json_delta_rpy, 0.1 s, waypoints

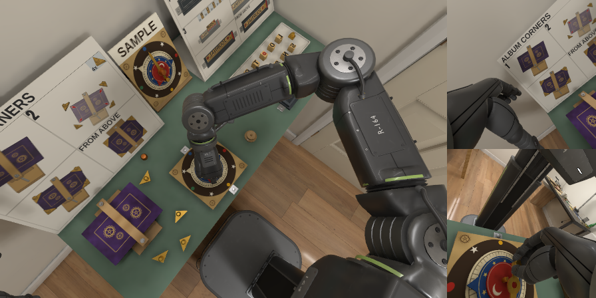R 402 -150 66, 0 1 -100, -81 58 1, 4, tips 12 31 104, 20 48 105, 5 49 105, -8 36 47, -18 36 43. L 523 222 255, 0 0 -100, -100 0 0, 81, tips 13 10 103, 18 -89 104, 3 -90 105, -11 -90 102, -24 -88 86. Base. Camera 347 -50 685, 11 -26 -96, -78 -62 8

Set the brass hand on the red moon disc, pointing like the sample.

{"right": {"position": {"x": -11.0, "y": -5.9, "z": -5.2}, "rotation": {"roll": -0.5, "pitch": 0.1, "yaw": 11.7}, "grip": 0.00, "thumb": {"thumb_x": 1.0, "thumb_y": 11.0, "thumb_z": -4.0}, "index": {"index_x": -1.4, "index_y": -6.5, "index_z": -2.3}, "middle": {"middle_x": 0.0, "middle_y": -6.0, "middle_z": -3.0}, "ring": {"ring_x": 0.5, "ring_y": -1.4, "ring_z": 0.4}, "little": {"little_x": 0.5, "little_y": -0.9, "little_z": 0.8}}, "left": {"position": {"x": 0.3, "y": -0.1, "z": 0.3}, "rotation": {"roll": 0.0, "pitch": -0.1, "yaw": 0.0}}, "base": {"forward": -0.1, "left": 0.1, "turn_left": 0.0}}
